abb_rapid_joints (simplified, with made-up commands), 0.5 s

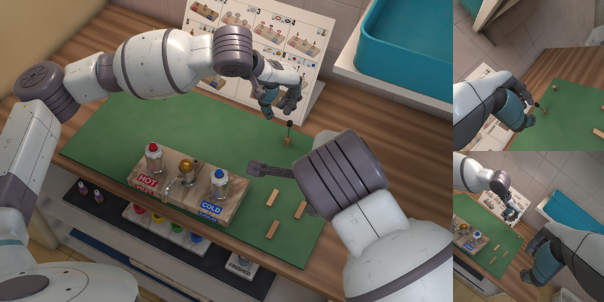R joints 148 45 -73 119 91 -85 49, 620 -53 366, 1 -1 -100, 88 47 0, 42, tips 21 27 153, 30 89 155, 5 90 155. L joints 116 52 -64 102 65 -80 38, 830 243 163, -1 0 -100, -99 15 1, 22, tips 21 -37 153, 34 -79 154, 9 -79 154. Torso joints 279. Base. Camera 237 -276 1043, 38 46 -80, 76 -65 -1
T_ROB_R: MoveAbsJ [147.5,45.2,-73.2,118.9,90.9,-85.5,48.9], v10, fine, tool0;
T_ROB_R: g_MoveTo 41.8;
T_ROB_R: Set_thumb [21.4,27.1,153.1];
T_ROB_R: Set_index [30.0,89.0,154.9];
T_ROB_R: Set_middle [5.3,89.6,154.7];
T_ROB_L: MoveAbsJ [116.2,52.3,-64.1,102.4,65.0,-79.7,37.9], v10, fine, tool0;
T_ROB_L: g_MoveTo 22.1;
T_ROB_L: Set_thumb [21.4,-36.5,153.1];
T_ROB_L: Set_index [33.7,-78.7,154.4];
T_ROB_L: Set_middle [8.7,-79.3,154.2];
Set_torso [278.5];
Set_base [0.0,0.0,0.0];

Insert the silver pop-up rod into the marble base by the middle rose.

T_ROB_R: MoveAbsJ [147.4,45.3,-73.2,118.9,90.9,-85.4,48.8], v10, fine, tool0;
T_ROB_R: g_MoveTo 42.0;
T_ROB_R: Set_thumb [22.0,26.9,153.2];
T_ROB_L: MoveAbsJ [115.3,49.1,-64.9,97.8,63.9,-76.8,35.5], v80, fine, tool0;
T_ROB_L: g_MoveTo 22.3;
T_ROB_L: Set_thumb [21.4,-36.0,152.9];
T_ROB_L: Set_index [33.6,-78.5,154.5];
Set_base [0.1,0.0,0.0];
